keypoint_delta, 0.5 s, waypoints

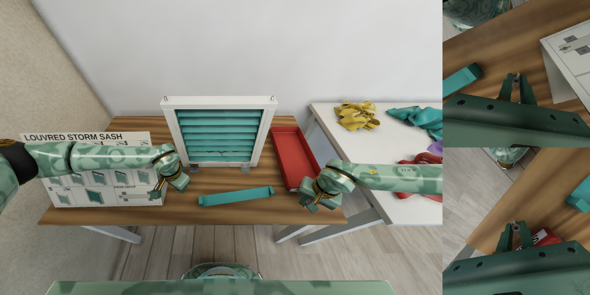R 316 557 195, 0 100 0, -84 1 55, 17. L -165 555 252, 0 100 0, -84 0 55, 17. Base. Head 0 50. Camera 1321, 0 77 64, 100 0 0

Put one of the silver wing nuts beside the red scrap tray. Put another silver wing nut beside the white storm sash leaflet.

R500520500487500509515500491 L500522499515501493487501511 B500500500 E501500
